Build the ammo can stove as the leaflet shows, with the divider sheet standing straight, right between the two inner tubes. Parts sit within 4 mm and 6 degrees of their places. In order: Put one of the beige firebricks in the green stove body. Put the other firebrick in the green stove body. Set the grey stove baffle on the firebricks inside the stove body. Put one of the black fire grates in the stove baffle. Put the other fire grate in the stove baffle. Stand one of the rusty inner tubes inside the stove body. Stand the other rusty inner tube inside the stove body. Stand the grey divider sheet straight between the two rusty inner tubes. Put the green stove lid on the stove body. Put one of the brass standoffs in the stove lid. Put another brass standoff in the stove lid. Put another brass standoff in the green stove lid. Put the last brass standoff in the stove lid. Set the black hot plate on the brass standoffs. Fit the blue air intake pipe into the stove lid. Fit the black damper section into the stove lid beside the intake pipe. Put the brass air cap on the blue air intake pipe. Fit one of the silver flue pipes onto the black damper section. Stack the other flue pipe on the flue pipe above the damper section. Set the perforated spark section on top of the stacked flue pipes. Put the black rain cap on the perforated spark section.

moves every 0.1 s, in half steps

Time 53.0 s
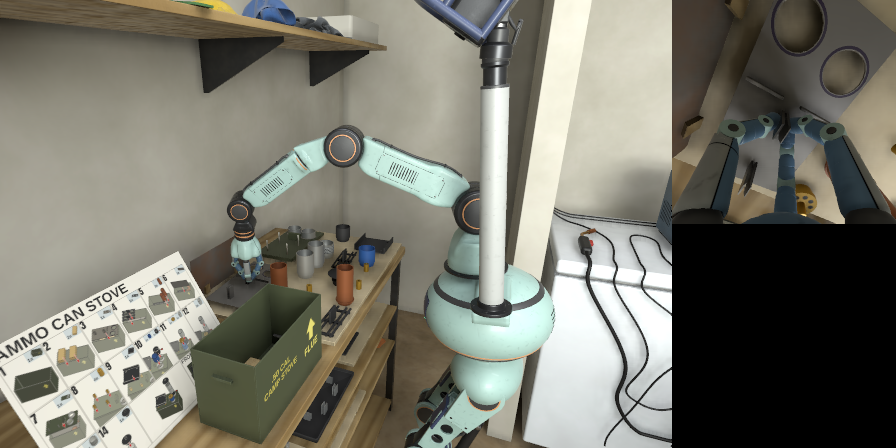C519 R432647549498599517593508465004t500487647i505507644m495507643e507541528

R500426500
R501404498
R502390493
R503388491
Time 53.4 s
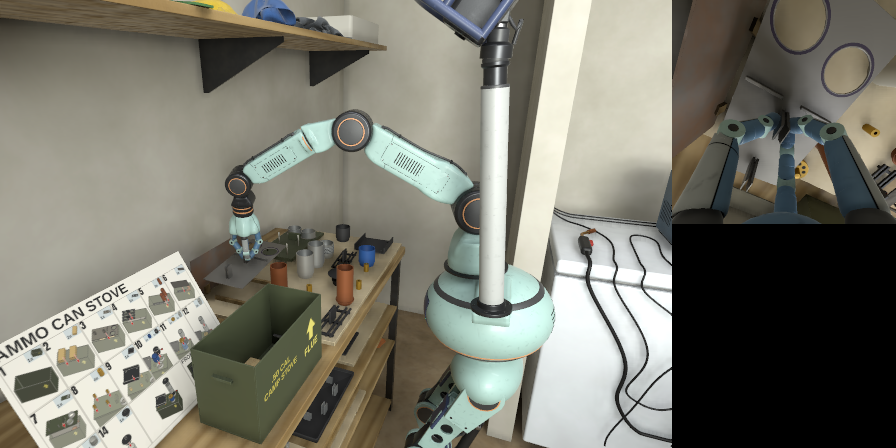C519 R432627548497598517594508466004t500487647i505507644m495507643e512531527

R504390486
R505390482
R506394477
R506394471502500499500
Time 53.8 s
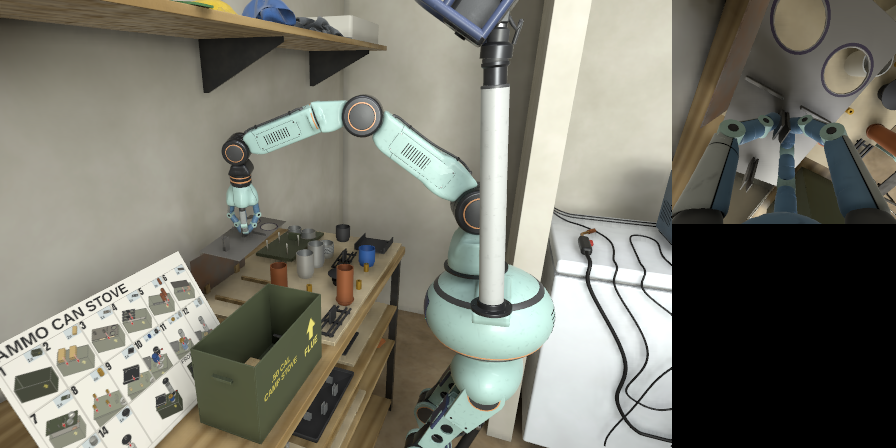C519 R433604544497598517594508466004t500487647i505507644m495507643e518521524

R509398460501500498500
R512404448501500498500
R515414437503500497500
R518424428503500497500
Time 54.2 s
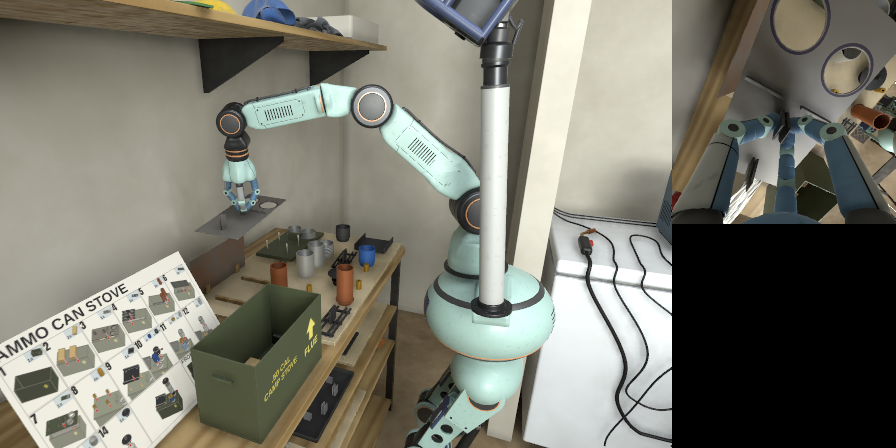C519 R436584532499598520594507466004t500487647i505507644m495507643e522515518

R518440415503500497500
R520454406503500495500
R519470398503500495500
R521482397503502497500
